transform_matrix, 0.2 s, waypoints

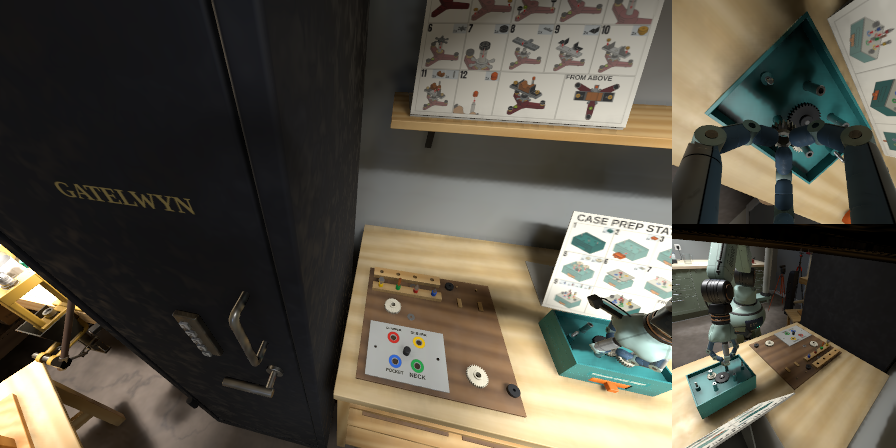R 432 -349 967, 23 -14 -96, 27 -94 21, 13, tips 0 -15 133, 13 7 133, -13 7 132. Base. Camera 53 227 1567, 74 15 -65, 20 -98 0
matrix: 0.935 0.273 0.225 0.432 0.309 -0.940 -0.145 -0.349 0.172 0.205 -0.963 0.967; gripper: 0.013; thumb: 0.000 -0.015 0.133; index: 0.013 0.007 0.133; middle: -0.013 0.007 0.132
base: 0.000 0.000 0.000

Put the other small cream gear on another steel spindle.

matrix: 0.944 0.282 0.168 0.433 0.300 -0.949 -0.094 -0.351 0.134 0.139 -0.981 0.964; gripper: 0.000; thumb: 0.000 -0.003 0.124; index: 0.000 -0.001 0.123; middle: 0.001 -0.002 0.122
base: -0.001 0.000 0.001
